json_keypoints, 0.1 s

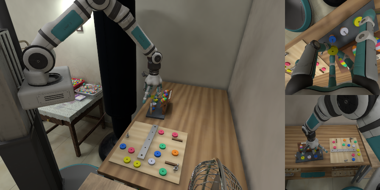R 622 -14 128, 0 0 -100, 77 -64 0, 26, tips 0 -21 146, 103 -33 138, 13 18 146, -13 16 146, -104 -34 136. Camera 169 -811 612, 38 80 -46, 90 -43 1
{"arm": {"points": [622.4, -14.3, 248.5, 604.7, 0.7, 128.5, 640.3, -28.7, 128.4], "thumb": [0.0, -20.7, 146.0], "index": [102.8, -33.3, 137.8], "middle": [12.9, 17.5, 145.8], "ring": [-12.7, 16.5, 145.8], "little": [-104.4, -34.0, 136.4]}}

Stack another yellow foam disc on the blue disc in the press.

{"arm": {"points": [622.9, -14.3, 248.0, 610.9, -4.1, 128.0, 634.8, -24.1, 128.0], "thumb": [0.0, -18.5, 145.1], "index": [106.2, -34.3, 135.2], "middle": [11.5, 15.8, 144.8], "ring": [-11.1, 15.6, 145.3], "little": [-103.3, -33.5, 136.9]}}
